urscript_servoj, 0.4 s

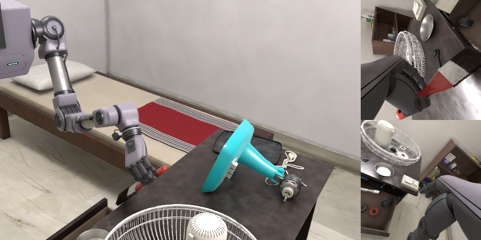R joints 27 15 126 -163 115 -170, 481 -195 236, 0 0 -100, 100 0 0, 96, tips 15 -12 123, 26 105 124, 5 106 125, -16 106 122, -40 102 103. L joints 27 -5 92 3 -72 -67, 653 249 114, 45 44 -78, -60 79 10, 17, tips 16 -28 124, 22 -60 125, 5 -60 125, -12 -60 121, -30 -56 110. Torso joints 388. Base. Camera 1500 -409 854, -66 61 -44, 66 75 6
servoj([0.4748, 0.2685, 2.2072, -2.8461, 2.0104, -2.9657]) # right
rq_move(0) # right
set_thumb([0.015, -0.012, 0.123]) # right
set_index([0.026, 0.105, 0.124]) # right
set_middle([0.005, 0.106, 0.125]) # right
set_ring([-0.016, 0.106, 0.122]) # right
set_little([-0.040, 0.102, 0.103]) # right
servoj([0.4768, -0.0864, 1.5981, 0.0487, -1.2644, -1.1748]) # left
rq_move(210) # left
set_thumb([0.016, -0.028, 0.124]) # left
set_index([0.022, -0.060, 0.125]) # left
set_middle([0.005, -0.060, 0.125]) # left
set_ring([-0.012, -0.060, 0.121]) # left
set_little([-0.030, -0.056, 0.110]) # left
set_torso([0.388])
set_base([0.000, 0.000, 0.0000])

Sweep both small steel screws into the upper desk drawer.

servoj([0.4719, -0.0924, 1.6056, 0.0426, -1.2696, -1.1747]) # left
rq_move(248) # left
set_thumb([0.019, -0.059, 0.112]) # left
set_index([0.020, -0.042, 0.117]) # left
set_middle([0.005, -0.050, 0.121]) # left
set_ring([-0.012, -0.057, 0.120]) # left
set_base([0.000, 0.000, -0.0002])
